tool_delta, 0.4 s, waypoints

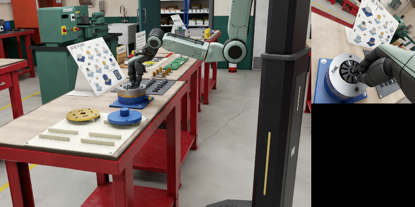R -102 392 1597, -5 100 6, -60 -8 80, 3, tips 20 45 149, 31 69 150, 9 66 151, -13 52 68. Base. Camera 490, -1 30 95, 100 2 0

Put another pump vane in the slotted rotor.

R499503474500500500523t500489499i500512500m500512499r500498508 B500500500
